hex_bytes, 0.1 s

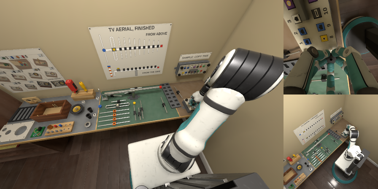R 419 652 442, -4 100 5, -84 -1 -54, 19, tips 0 -16 146, 16 -6 146, 11 14 146, -11 14 145, -16 -5 145. Base. Camera 758, 0 77 64, 100 0 0

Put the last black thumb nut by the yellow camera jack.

7FE7FD83C800800800F9A800800800800800800800800800800800800800800800800800800
